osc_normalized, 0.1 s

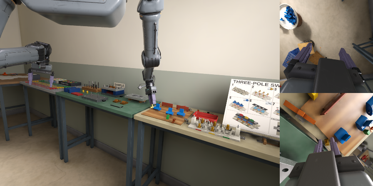R 508 -355 31, -35 -19 -92, -82 -42 39, 27. L 314 358 177, 10 20 -97, 38 -91 -15, 94. Base. Camera -573 -210 334, 98 -4 -21, -3 -100 5

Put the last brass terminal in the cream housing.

[-0.010, -0.001, -0.014, 0.000, 0.000, 0.000, 0.42, 0.000, 0.000, 0.000, 0.000, 0.000, 0.000, -1.00, 0.000, 0.000, 0.000]
